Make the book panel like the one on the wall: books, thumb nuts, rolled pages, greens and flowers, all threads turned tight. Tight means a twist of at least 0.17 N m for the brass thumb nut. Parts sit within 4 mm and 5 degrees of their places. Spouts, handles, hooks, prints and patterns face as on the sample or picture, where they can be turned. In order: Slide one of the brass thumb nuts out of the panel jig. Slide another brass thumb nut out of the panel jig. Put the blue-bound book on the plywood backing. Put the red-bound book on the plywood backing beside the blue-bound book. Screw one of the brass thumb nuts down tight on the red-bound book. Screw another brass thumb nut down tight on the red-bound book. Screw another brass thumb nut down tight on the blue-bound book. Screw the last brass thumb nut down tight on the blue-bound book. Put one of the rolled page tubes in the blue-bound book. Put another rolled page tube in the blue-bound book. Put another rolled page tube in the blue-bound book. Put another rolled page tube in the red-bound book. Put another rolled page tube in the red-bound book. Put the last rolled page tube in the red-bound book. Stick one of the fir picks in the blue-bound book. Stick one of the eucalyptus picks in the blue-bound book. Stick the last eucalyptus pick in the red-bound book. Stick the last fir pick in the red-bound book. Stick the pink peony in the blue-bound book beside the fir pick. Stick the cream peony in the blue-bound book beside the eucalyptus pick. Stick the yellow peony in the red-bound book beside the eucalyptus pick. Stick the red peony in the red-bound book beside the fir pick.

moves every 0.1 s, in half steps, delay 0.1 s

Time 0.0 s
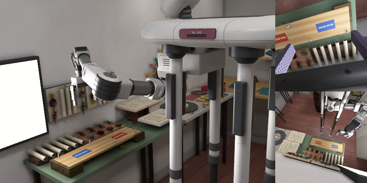C514 R431598586500600500432500427110e467561507

hold
R500504500
R500516500e500518500
R500534500e500536500
R500550500e500550500
R500558500e499552499
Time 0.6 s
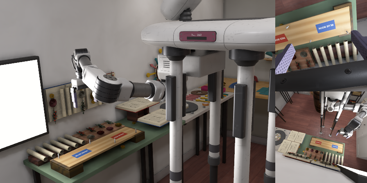C514 R431601586500600500432500427110e467564507

R500550500e500546497
R500542500e500540500
R500540500e501540501
R500546500e500546500
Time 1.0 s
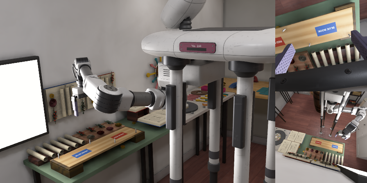C514 R431611586500600500432500427110e467574507

R500544500e500544500
R500538500e500540500
R500524500e500530503
R500510500
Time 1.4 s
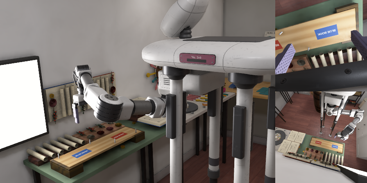C514 R431620586500600500432500427110e467582507

hold
hold
hold
hold
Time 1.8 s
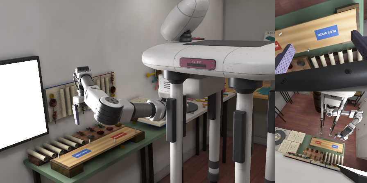C514 R431621586500600500432500427110e467584507

hold
B498498500
B494493501
B489487501
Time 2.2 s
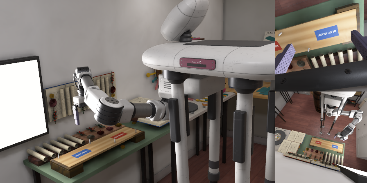C514 R432622586500600500432500427110e468584507

B484480502
B479474502
B474469503
B470465503
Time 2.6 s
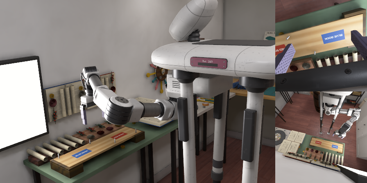C514 R442621587500600500432500426110e476584507

B467461503
B465458503
B464456504
B463455504
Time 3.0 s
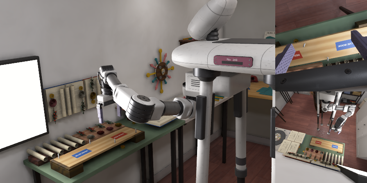C514 R465621588500600500433500426110e502584510

B462454504
B462455504
B464456504
B466459504
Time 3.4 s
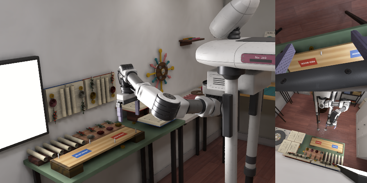C514 R485621590500600500434500425110e520584511

B468462503
B471466503
B476471503
B480476502
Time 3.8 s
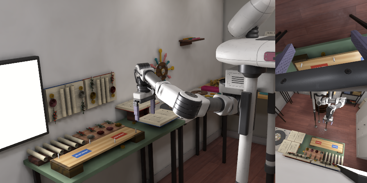C514 R504621591500600500434500425110e540584513

B485482501
B490488501
B495494501
hold
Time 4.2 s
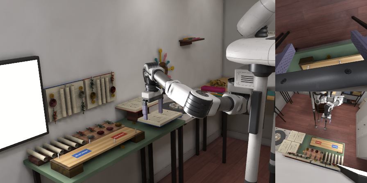C514 R512621592500600500435500424110e550584515

hold
hold
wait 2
E505497
E511493
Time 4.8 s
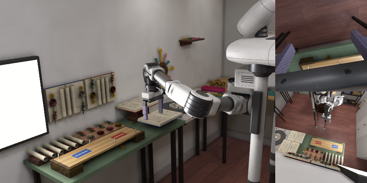C514 R512621592500600500435500424110e551584515

E513491
hold
hold
hold
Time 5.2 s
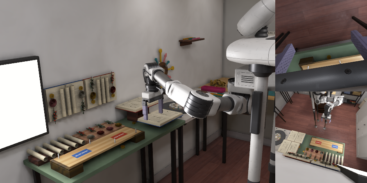C514 R512621592500600500435500424110e551584515

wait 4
R501500502
R502500509503500500500
R504500520507498499500e498498501
R507502536513496497500e497494505
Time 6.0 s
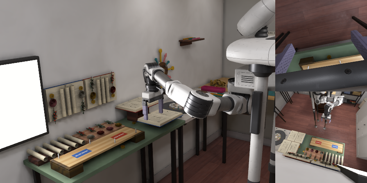C514 R512621593500600501435501424110e551584515

R513500552520496496500e498492504
R517498569526494493500e495494507
R522492581532490491500e494492511
R527488593536488487500e494490511
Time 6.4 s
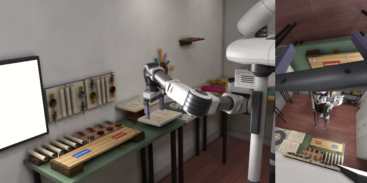C514 R514621603503599513437512423110e550583516

R532482605541484483500e495488510
R535472615546482479500e493486514
R538460621549478474500e492488515
R539448622551474470500e492486515
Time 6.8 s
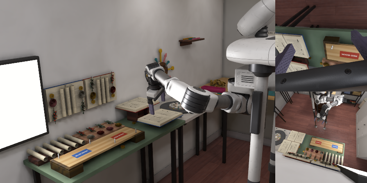C514 R520618623510591540448539424110e549581518

R537438623551470464500e492486515
R532426620553466460500e493484516
R522416615553462454500e492486518
R510410607552460450500e492484518
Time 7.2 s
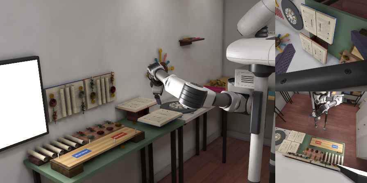C514 R528604650518565574480576438110e546576523

R497408595551458446500e493484519
R484408582548456443500e493484519
R471412570546454440500e493486519
R456420556543452439500e491486521
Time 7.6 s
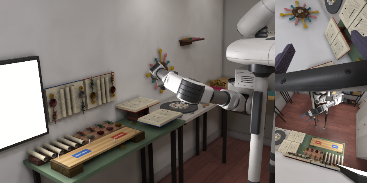C514 R528588667514535593521591463110e545573526

R444430543541452441500e493486519
R435442529538452443500
R431458517535454446500
R429468506532454449500
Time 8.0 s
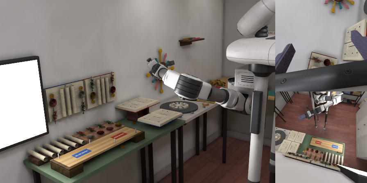C514 R518574676490506599562578501110e544570530

R429480495528456452500
R434490488524458458500
R440500483523462462500
R446506480519464467500
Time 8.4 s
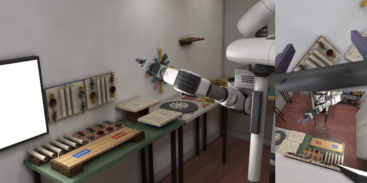C514 R503569676458495591580546539110e543566535

R452510478515468471500
R463510479512474477500
R470508481511478482500
R480508486508484488500
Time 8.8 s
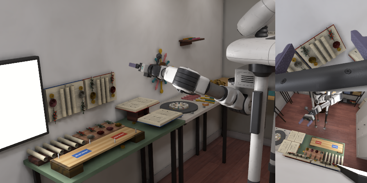C514 R494571672440496580577526559110e543565537

R487506490503490492500
R493502495502494496500
hold
hold
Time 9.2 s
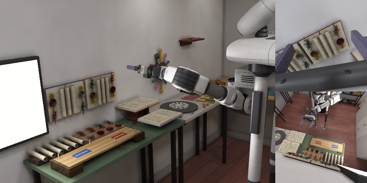C514 R491572670435497576574520564110e543564537

hold
R500500500502500499500
R495504494503494495500
R484510485506486489500e491516502
R474522475507476481500e484526506
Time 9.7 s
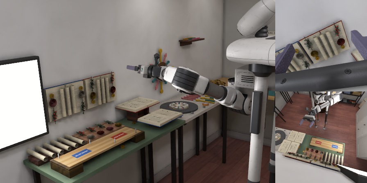C514 R491572670433497575573518566110e542565537

R467538465509466471500e477538510
R468558454506458464500e475540514
R476578444502454459500e473546515
R489594438495454454500e473548518
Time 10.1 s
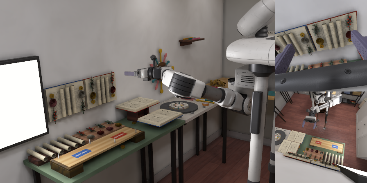C514 R485579663419507559559502581110e538571539

R505604435488456452500e474550519
R520604438482460452500e476548521
R531594444479468457500e480542520
R536578453479476463500e484534519
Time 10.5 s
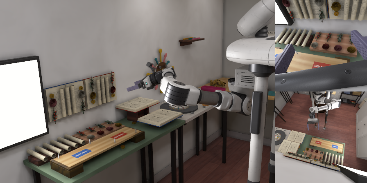C514 R485598651413537532532493595110e533581542

R530556464482484473500e489526515
R520532477488490484500e494514511
hold
R503504497
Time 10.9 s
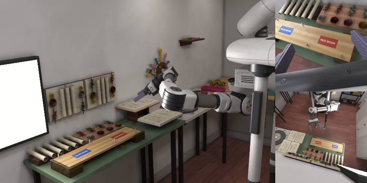C514 R491611644419557516519500598110e531587545

hold
hold
R497524497502504506460
R496554493506510510460
R497588487510516518460
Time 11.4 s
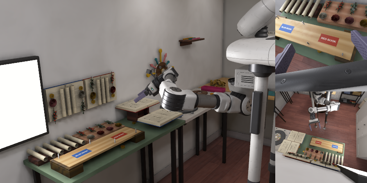C514 R491612643419556516519500598110e531588545

R497606484511522522460
R500616482512524526460
R499618480512524526461
R500618482515522527500
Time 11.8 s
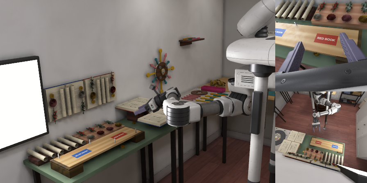C514 R490632640415542530532497595062e535602533

R500616482515522527500
R500616482513522528500
R501614480512522529500
R502612475513522528500
